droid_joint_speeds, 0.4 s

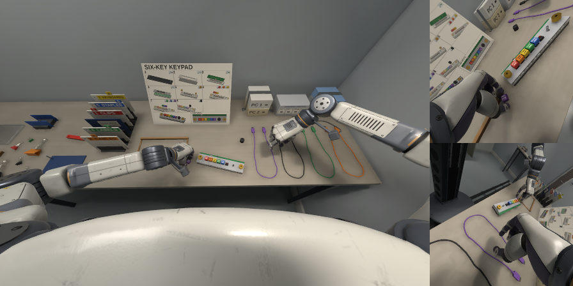R joints 62 66 -79 100 114 -68 -82, 437 -269 92, 0 0 -100, -26 97 0, 16, tips 14 25 124, 15 69 125, 6 44 74, -10 40 66, -22 39 59. L joints 36 53 -75 125 21 -56 48, 404 126 15, 0 0 -100, -85 53 0, 15, tips 15 -25 125, 15 -68 126, 6 -43 74, -10 -40 66, -22 -39 59. Torso joints 732. Base. Head 0 58. Camera 119 0 629, 53 0 -85, 0 -100 0

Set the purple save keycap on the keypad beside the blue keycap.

[0.00, 0.00, 0.00, 0.00, 0.00, 0.00, 0.00, 0.83, 0.000, 0.000, 0.000, 0.000, 0.000, 0.000, 0.000, 0.000, 0.000, 0.000, 0.000, 0.000, 0.000, 0.000, 0.000, 0.00, 0.00, 0.00, 0.00, 0.00, 0.00, 0.00, 1.00, 0.001, -0.046, -0.010, 0.005, 0.043, -0.009, 0.000, 0.000, -0.006, 0.000, 0.001, -0.007, 0.001, 0.000, -0.005, 0.000, 0.000, 0.000, 0.000, 0.00, 0.00]
